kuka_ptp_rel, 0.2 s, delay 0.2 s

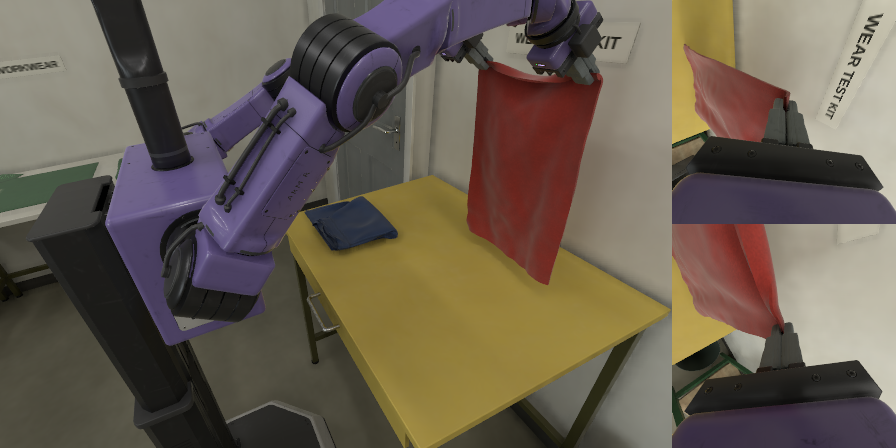R joints 146 9 25 55 -23 -53 125, 741 -202 1367, 78 0 -62, 62 0 78, 4. L joints 118 -3 91 32 -81 -85 -29, 742 40 1366, 78 1 -62, 62 0 78, 6. Torso joints 802. Base. Camera 97 -627 1502, 30 79 -53, 91 -40 -8

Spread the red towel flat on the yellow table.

R: PTP_REL {A1 -0.38, A2 -0.09, A3 0.11, A4 -0.65, A5 0.13, A6 -0.28, A7 -0.16}
R: GRIP(2.2)
L: PTP_REL {A1 0.01, A2 -0.03, A3 0.03, A4 -0.13, A5 0.03, A6 0.01, A7 -0.10}
L: GRIP(7.5)
